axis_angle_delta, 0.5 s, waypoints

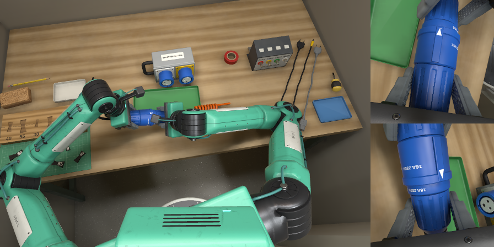R 498 -70 904, 60 34 -72, 80 -28 54, 46. L 511 21 936, 3 -28 -96, -98 20 -9, 52. Camera 109 -13 1740, 36 -14 -92, -36 -93 0

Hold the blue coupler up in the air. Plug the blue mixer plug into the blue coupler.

right position: 1.1 -1.7 0.2; rotation: -0.75 0.66 0.03 3.1; gripper: 3.5
left position: 1.2 -1.6 -0.3; rotation: -0.62 0.78 -0.02 3.0; gripper: 4.2
